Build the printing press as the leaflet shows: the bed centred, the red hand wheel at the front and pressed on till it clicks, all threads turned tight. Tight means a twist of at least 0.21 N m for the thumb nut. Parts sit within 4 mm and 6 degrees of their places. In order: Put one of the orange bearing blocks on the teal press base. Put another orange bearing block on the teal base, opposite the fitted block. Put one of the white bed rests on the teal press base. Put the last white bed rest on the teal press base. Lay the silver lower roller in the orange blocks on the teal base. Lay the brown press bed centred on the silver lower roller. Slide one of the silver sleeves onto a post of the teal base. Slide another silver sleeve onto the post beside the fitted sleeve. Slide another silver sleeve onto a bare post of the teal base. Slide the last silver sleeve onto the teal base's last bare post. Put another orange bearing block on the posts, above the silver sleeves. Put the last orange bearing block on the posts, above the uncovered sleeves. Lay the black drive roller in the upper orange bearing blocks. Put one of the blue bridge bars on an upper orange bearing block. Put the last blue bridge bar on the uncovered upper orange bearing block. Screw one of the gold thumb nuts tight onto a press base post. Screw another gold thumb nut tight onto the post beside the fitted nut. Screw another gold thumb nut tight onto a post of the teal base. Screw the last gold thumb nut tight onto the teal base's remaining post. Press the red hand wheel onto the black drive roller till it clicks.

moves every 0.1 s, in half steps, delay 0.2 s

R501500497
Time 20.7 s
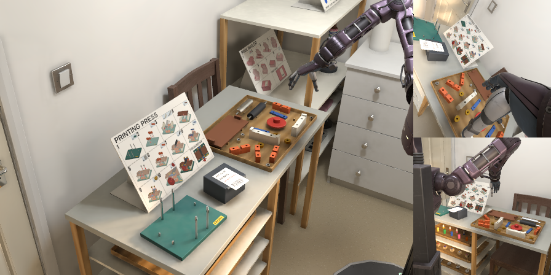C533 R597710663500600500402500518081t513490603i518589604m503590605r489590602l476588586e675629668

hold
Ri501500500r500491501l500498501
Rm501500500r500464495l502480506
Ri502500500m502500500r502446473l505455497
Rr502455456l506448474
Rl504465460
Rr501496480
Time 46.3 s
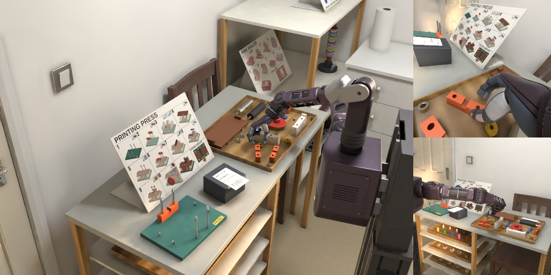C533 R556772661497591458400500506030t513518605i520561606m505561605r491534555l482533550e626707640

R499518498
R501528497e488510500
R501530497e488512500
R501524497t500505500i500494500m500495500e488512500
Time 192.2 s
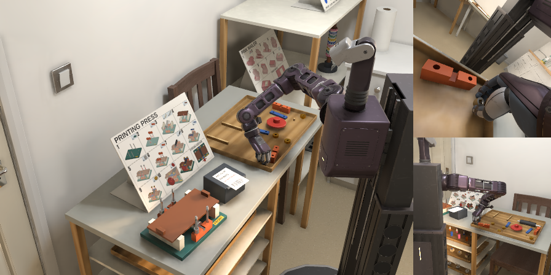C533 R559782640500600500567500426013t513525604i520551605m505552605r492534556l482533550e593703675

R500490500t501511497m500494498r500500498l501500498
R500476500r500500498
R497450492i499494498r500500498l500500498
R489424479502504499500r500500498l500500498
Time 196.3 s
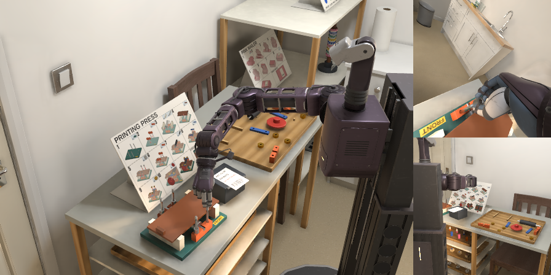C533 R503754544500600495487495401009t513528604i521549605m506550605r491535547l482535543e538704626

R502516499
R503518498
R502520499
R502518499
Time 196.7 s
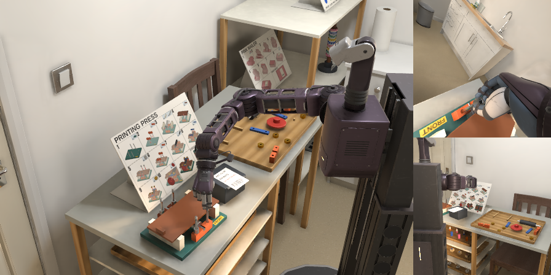C533 R503757544500600493487494401009t513528604i521549605m506550605r491535547l482535543e539706626

R502514499
R503508498
hold
hold
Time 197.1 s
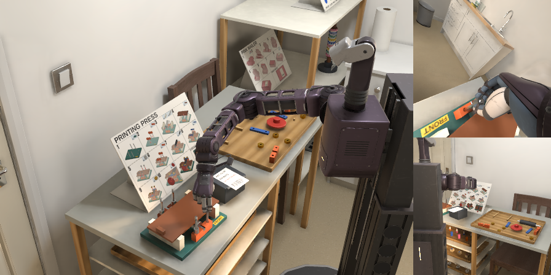C533 R503759544500600494487494401009t513528604i521549605m506550605r491535547l482535543e539708626

hold
Rt499508497i498496499r500501500
Rt499506498i499497499m499495497
Rt500507498
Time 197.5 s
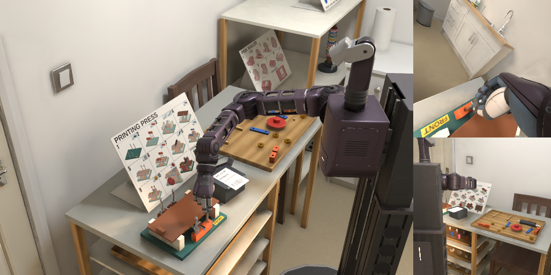C533 R503760544500600494487494401010t513528604i520549605m506550605r491535547l482535543e539708626

Rt500507498m500495498
hold
R501506497501500502500
R501520497
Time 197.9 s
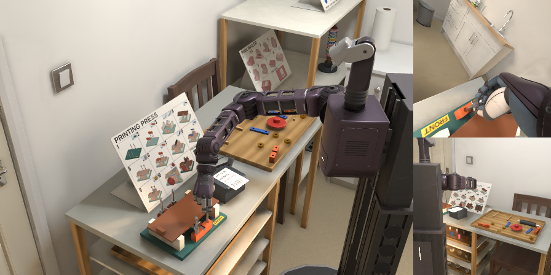C533 R503760544500600494487494401010t513527604i520549605m505551605r491536547l482535543e539708626

R503536498500500504500
R503552498500500504500
R503552498e503522493
R503540498502500503500
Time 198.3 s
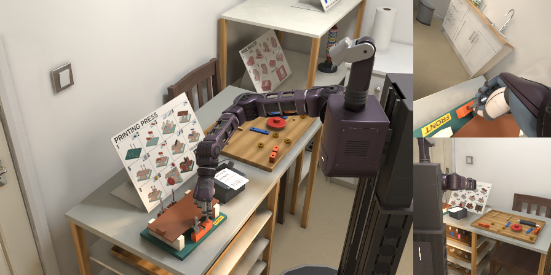C533 R503766544498600494487494401010t513527604i520549605m506550605r491536547l482535543e540711625

R502522499t500503499i499498500m500497499
R502510499t500501500i500500501m500499500
Rt500498500i500502500m500502500
Rt500496500i500504500m500504500
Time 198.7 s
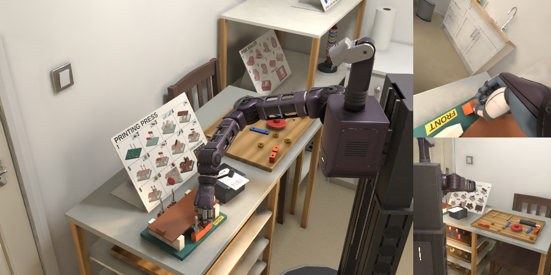C533 R503771544497600495488494401011t513527604i520550605m506551605r491536547l482535543e540713625

Rt500492500i500509499m500509499r500500501l500500501
Ri500509500m500509500r500500503l500499503
Rt500496500i500506500m500505500r500499503
R501496497r500498505l501498505
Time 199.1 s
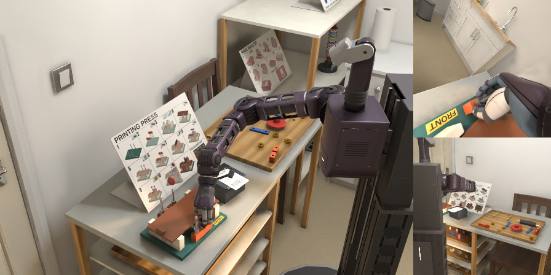C533 R503772544497600495488494401022t512522604i520556605m506557605r491536548l482535544e540714624

R501482497r500498504
R502460496r500500503l501499503
R502426499r500500502
R505402504500504500500r500500502l500500501
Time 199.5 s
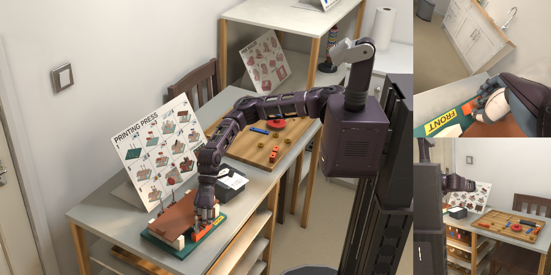C533 R503769544497600495487494401028t512519604i520560605m506560605r492534553l482532549e539712625

R513398525500516500500
R522416547500528500500e518436567
R529446565501538497500
R530472571501542497500
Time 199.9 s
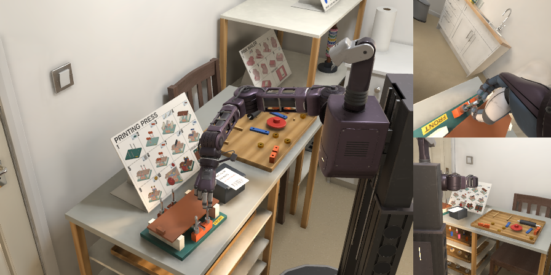C533 R504753547496600495481494402028t512519604i520560605m506560605r492534555l482532550e539704629

R530492571501544497500
R530502571500544500500
R530510571502542499500
R530514571501544497500
